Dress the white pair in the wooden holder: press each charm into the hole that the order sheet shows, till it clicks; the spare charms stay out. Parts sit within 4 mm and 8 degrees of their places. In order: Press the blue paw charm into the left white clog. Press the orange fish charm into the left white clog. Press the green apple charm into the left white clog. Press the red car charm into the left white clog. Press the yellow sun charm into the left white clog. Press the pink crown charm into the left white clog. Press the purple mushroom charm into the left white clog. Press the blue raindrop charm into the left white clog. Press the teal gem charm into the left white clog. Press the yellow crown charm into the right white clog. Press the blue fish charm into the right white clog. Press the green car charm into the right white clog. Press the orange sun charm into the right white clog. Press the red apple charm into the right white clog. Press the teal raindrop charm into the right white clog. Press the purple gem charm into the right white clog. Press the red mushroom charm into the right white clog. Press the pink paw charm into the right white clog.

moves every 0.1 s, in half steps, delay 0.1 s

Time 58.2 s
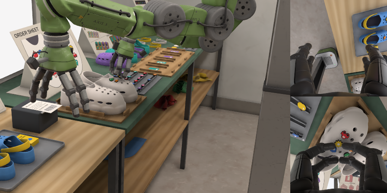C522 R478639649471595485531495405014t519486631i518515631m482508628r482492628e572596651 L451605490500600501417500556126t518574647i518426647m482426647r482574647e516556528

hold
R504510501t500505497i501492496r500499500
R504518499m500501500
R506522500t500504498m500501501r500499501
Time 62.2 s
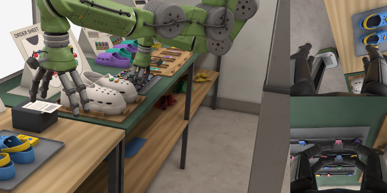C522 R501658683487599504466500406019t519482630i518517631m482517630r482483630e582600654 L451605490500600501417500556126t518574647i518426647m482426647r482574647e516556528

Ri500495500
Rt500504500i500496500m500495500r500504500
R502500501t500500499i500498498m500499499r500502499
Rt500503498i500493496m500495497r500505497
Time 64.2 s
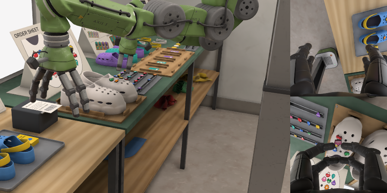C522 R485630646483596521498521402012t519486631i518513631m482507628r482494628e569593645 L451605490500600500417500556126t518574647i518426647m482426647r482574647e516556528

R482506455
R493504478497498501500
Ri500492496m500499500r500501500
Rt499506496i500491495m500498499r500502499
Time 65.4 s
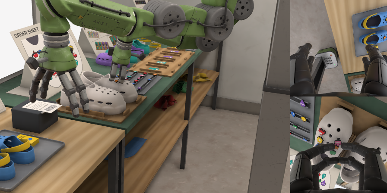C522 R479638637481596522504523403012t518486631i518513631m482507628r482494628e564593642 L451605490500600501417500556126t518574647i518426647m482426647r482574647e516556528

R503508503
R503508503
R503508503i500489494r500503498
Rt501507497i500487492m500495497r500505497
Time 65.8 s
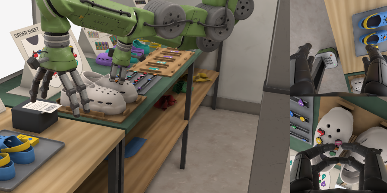C522 R479639637480596522504523403012t518486629i518514632m482507628r482494628e565594642 L451605490500600501417500556126t518574647i518426647m482426647r482574647e516556528

Rt501508497i500485492m500494497r500506497
Ri500485491r500506497
Rm500495497r500505497
Rt499507496i500487492m500496497r500504497
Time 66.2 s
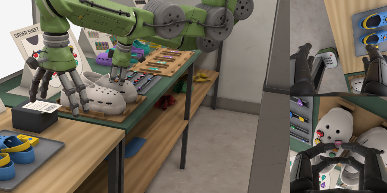C522 R479640637481596522504523403012t519486631i518513632m482506628r482494628e565594642 L451605490500600500417500556126t518574647i518426647m482426647r482574647e516556528

Rt499506496i500489494m500497498r500502498
R504498499t500506497i500491495m500499499r500501499
Rt500505497m500499500r500501500
Ri500492495r500501500
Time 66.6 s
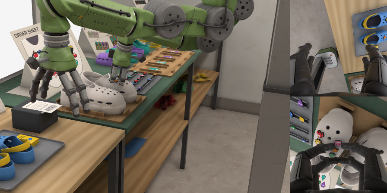C522 R479640637481596522504523403012t518485631i518513631m482507628r482494627e565594642 L451605490500600501417500556126t518574647i518426647m482426647r482574647e516556528

Rm500499500
hold
R503504503i501492496
R505512504
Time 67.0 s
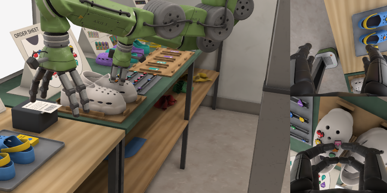C522 R479640637481596522504523403012t518485631i518513631m482507628r482493628e565594642 L451605490500600501417500556126t518574647i518426647m482426647r482574647e516556528

R505518504
R507522505
R507522505t500508497i500489495m500496498r500504498
Rt500509496i500488494m500494496r500506496
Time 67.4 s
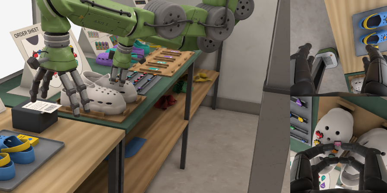C522 R479641637480596522504523403012t518485630i518513630m482507628r482493628e565594642 L451605490500600501417500556126t518574647i518426647m482426647r482574647e516556528

Rt500510496i500487494m500494496r500506496
hold
hold
R506504500
R503492497t500508498i500490496m500496498r500505498
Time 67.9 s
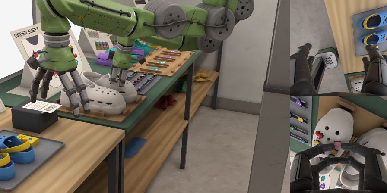C522 R479641637481596522504523403012t518484630i518513630m482506628r482494628e565594642 L451605490500600501417500556126t518574647i518426647m482426647r482574647e516556528

R503490499501500504500t500502499i500496498m500498499r500502499
R503492499500500506500t500499499i500500499m500501500r500499500
R504494499t500498499i500501499
R503492499t500497499i500502499m500502500r500498500
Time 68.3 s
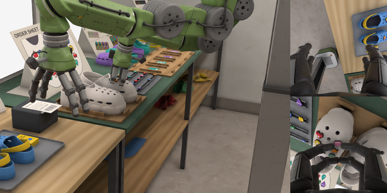C522 R479640637479595522504523403012t518484630i518513630m482507628r482493628e566594642 L451605490500600500417500556126t518574647i518426647m482426647r482574647e516556528

R503488499t500498500i500503500m500506501r500494501
R503480499499498502500t500500501m500507502r500493502
R503462514t500499501i500504501m500509502r500491502
R502450535500494500500
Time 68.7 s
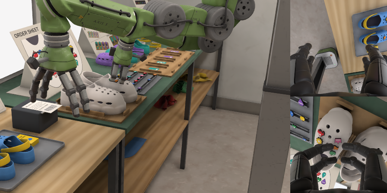C522 R479637636478595521505523403017t518483630i518515630m482513629r482487629e566594642 L451605490500600501417500556126t518574647i518426647m482426647r482574647e516556528

R503462563496484499500m500504501
R502480584495474496500r500498501
R502492590495468496500i500501500
R501494585495464496500
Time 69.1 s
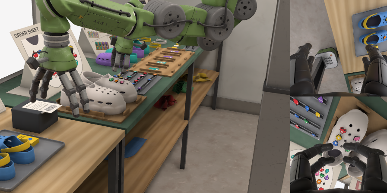C522 R479631648477596517515521403021t518481631i518518631m482518630r482482630e567593646 L451605490500600501417500556126t518574647i518426647m482426647r482574647e516556528

R503500582495464496500r500499500
R501502581495464496500t501500500
R501506581495464496500
R503510580495464496500
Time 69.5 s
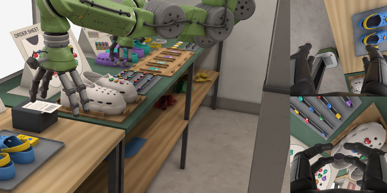C522 R479630665477597507541516410022t518481631i518519631m482518630r482481631e567592653 L451605490500600501417500556126t518574647i518426647m482426647r482574647e516556528

R505518580496464494500
R505522580496462494500
R503524580498462495500
R504526578498464495500
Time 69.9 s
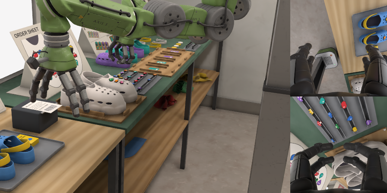C522 R479635683481598496567510426022t519481631i518519631m482518630r482481631e563590660 L451605490500600501417500556126t518574647i518426647m482426647r482574647e516556528

R506526579498464493500
R506524579498464493500
R506524579498464493500
R505526580500466494500
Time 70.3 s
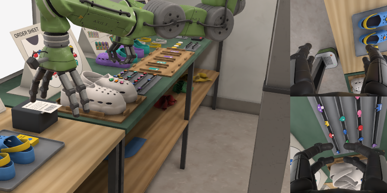C522 R480641700488599489584504446022t519481631i518519631m482518630r482481631e556586669 L451605490500600501417500556126t518574647i518426647m482426647r482574647e516556528

R504534584499468496500
R503540582501474496500
R504544559501484498500
R504540531
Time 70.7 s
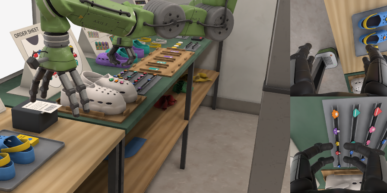C522 R480647715495599486593500464022t519481631i518519631m482518630r482481631e548578681 L451605490500600501417500556126t518574647i518426647m482426647r482574647e516556528

R502526511
hold
hold
hold
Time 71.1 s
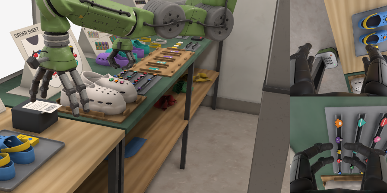C522 R480653719495599486594500466022t519481631i518519631m482518630r482481631e546577684 L451605490500600500417500556126t518574647i518426647m482426647r482574647e516556528

hold
hold
R502500501
R502500501
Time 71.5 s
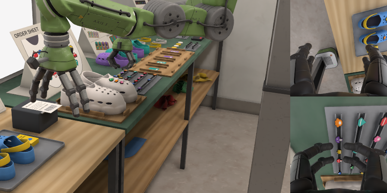C522 R480653719495599487594500466022t519481631i518519631m482518630r482481631e546577684 L451605490500600500417500556126t518574647i518426647m482426647r482574647e516556528

hold
hold
R504514499
R504528499
R505528498
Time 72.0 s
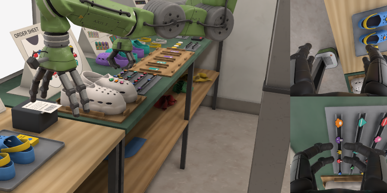C522 R480654719495599487594500466022t519481631i518519631m482518630r482481631e545577684 L451605490500600501417500556126t518574647i518426647m482426647r482574647e516556528

R502516501502502501500t500503500i500497500m500497500r500503500
R502510501t500505500i500495500m500495500r500505500
R503504499500500500500i500495500r500505500
Rt500504500i500495500m500496500r500505500
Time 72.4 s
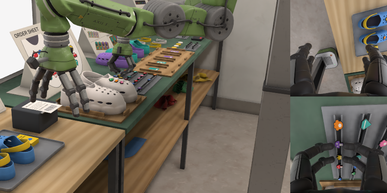C522 R480659719495599487594500466017t519484631i518516631m482516630r482483631e545577684 L451605490500600500417500556126t518574647i518426647m482426647r482574647e516556528

Rt500501498i500496497m500497498r500503498
Rt500502498i500494497m500497498r500503498
R502500501t500504498i500493497m500496498r500504498
R502490501m500496499
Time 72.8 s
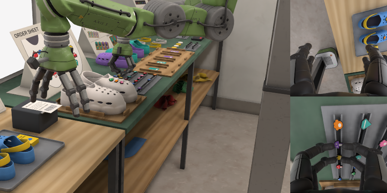C522 R480659719495599487594500466015t519484630i518515631m482512629r482488630e545577684 L451605490500600501417500556126t518574647i518426647m482426647r482574647e516556528

R503478499t500505498i500492497m500496499r500504499
R503456491t500506497i500490496m500496499r500504498
R504438478t499507496i500489495m500496498r500504498
R503436450502500501500
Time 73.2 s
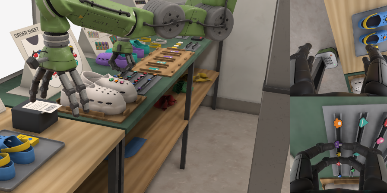C522 R480655718495599487594500466014t519485631i518515631m482507628r482492628e546578683 L451605490500600500417500556126t518574647i518426647m482426647r482574647e516556528

R502444424501500503500t500509495i500487493m500496498r500504498
R503456408
R501464403499500502500t500508496i500489494m500498499r500503499
R501468403501498503500t500507497i500490495m500499500r500501500
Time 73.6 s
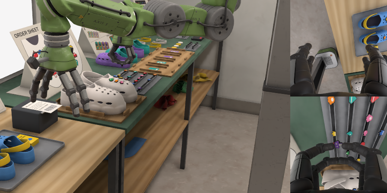C522 R480643704493599489594503466014t519485631i518515631m482506627r482493627e552583673 L451605490500600501417500556126t518574647i518426647m482426647r482574647e516556528

R501468403501498504500t500506497i500491496m500500501r500500501
R503468403t500505497i500493496m500501501r500499501
R503468403499500502500t500504498i500494497m500502501r500498501
R502470401499500502500t500503498m500503501r500498501
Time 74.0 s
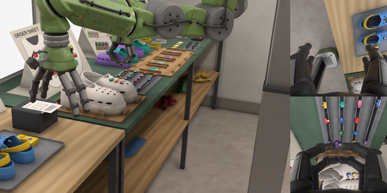C522 R480636684490599490594506466014t519485632i518515632m482507628r482493629e558586663 L451605490500600501417500556126t518574647i518426647m482426647r482574647e516556528

R502476399499500504500i500495498r500497501
R502484399499500504500i500496498m500502501
R502490399499500504500i500495497r500499500
R501496403501500503500t500504497i500493496m500498499r500502499
